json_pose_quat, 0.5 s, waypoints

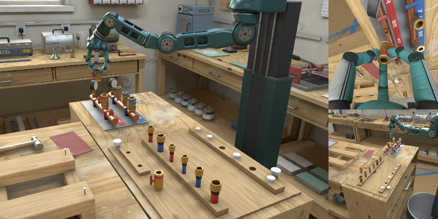R 667 -302 207, 9 8 -99, -62 78 1, 17, tips 0 -16 151, 16 9 151, -13 8 151. Base. Camera 1090 1113 594, -45 -81 -37, -88 48 3
{"arm": {"position": [0.667, -0.302, 0.207], "rotation": [0.055, -0.328, 0.943, 0.023], "gripper": 0.017, "thumb": [0.000, -0.016, 0.151], "index": [0.016, 0.009, 0.151], "middle": [-0.013, 0.008, 0.151]}, "base": [0.000, 0.000, 0.000]}

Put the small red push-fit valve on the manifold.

{"arm": {"position": [0.667, -0.307, 0.154], "rotation": [0.055, -0.324, 0.944, 0.022], "gripper": 0.031, "thumb": [0.000, 0.012, 0.134], "index": [-0.028, -0.012, 0.107], "middle": [0.030, -0.010, 0.114]}}
